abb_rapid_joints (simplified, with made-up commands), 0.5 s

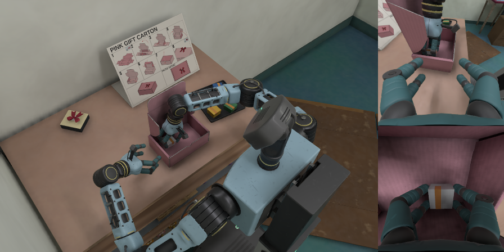R joints 79 15 -82 84 77 -84 -18, 498 28 832, 8 16 -98, 6 98 16, 42, tips 19 -29 131, 19 30 131, -19 29 131, -19 -29 131. L joints 15 50 -4 111 110 -81 34, 440 178 930, 9 -88 -47, -99 -11 0, 66, tips 18 41 131, 19 -41 131, -19 -40 131, -19 41 131. Torso joints 598. Base. Camera -181 576 2072, 43 -43 -79, -69 -73 2
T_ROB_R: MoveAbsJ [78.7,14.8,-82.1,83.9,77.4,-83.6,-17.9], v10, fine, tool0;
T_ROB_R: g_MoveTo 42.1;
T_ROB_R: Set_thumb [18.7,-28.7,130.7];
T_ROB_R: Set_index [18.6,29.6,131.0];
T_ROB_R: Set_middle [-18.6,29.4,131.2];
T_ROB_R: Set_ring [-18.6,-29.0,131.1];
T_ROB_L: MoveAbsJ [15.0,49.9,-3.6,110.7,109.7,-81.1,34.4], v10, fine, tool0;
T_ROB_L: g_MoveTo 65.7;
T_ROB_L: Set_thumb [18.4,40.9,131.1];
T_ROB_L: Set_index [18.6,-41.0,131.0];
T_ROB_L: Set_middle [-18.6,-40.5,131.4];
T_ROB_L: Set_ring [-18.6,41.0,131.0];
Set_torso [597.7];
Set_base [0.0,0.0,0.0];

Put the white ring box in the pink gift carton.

T_ROB_R: MoveAbsJ [78.6,14.8,-82.1,84.0,77.4,-83.5,-17.9], v10, fine, tool0;
T_ROB_R: g_MoveTo 53.3;
T_ROB_R: Set_thumb [18.7,-34.2,130.9];
T_ROB_R: Set_index [18.6,35.5,131.2];
T_ROB_R: Set_middle [-18.6,35.3,131.4];
T_ROB_R: Set_ring [-18.6,-34.6,131.3];
T_ROB_L: g_MoveTo 66.2;
T_ROB_L: Set_thumb [18.4,41.1,131.1];
T_ROB_L: Set_index [18.6,-41.3,131.0];
T_ROB_L: Set_middle [-18.6,-40.9,131.4];
T_ROB_L: Set_ring [-18.6,41.4,131.0];
Set_base [-0.1,0.0,0.0];
